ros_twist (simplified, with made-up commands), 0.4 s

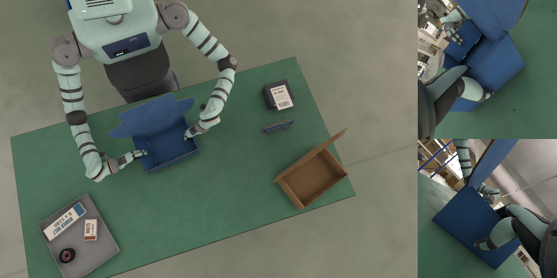R 530 -126 49, -1 65 -76, -1 76 65, 45, tips 13 11 105, 17 68 106, 4 69 106. L 520 130 21, 0 7 -100, -10 99 7, 5, tips 12 -39 103, 17 -55 104, 4 -57 104. Base. Camera 856 76 1259, -23 9 -97, 37 93 0

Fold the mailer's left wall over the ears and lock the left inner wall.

right_twist: {linear: {x: 0.004, y: 0.018, z: -0.038}, angular: {x: -0.55, y: -0.01, z: 0.01}}
right_gripper: {position: 0.043}
right_thumb: {thumb_x: 0.000, thumb_y: 0.000, thumb_z: 0.000}
right_index: {index_x: 0.002, index_y: -0.001, index_z: 0.000}
right_middle: {middle_x: 0.000, middle_y: -0.003, middle_z: -0.001}
left_twist: {linear: {x: 0.000, y: 0.000, z: 0.000}, angular: {x: 0.00, y: 0.00, z: 0.00}}
left_gripper: {position: 0.000}
left_thumb: {thumb_x: 0.000, thumb_y: 0.000, thumb_z: 0.000}
left_index: {index_x: 0.000, index_y: 0.000, index_z: 0.000}
left_middle: {middle_x: 0.000, middle_y: 0.000, middle_z: 0.000}
cmd_vel: {linear: {x: 0.000, y: 0.000}, angular: {z: 0.000}}
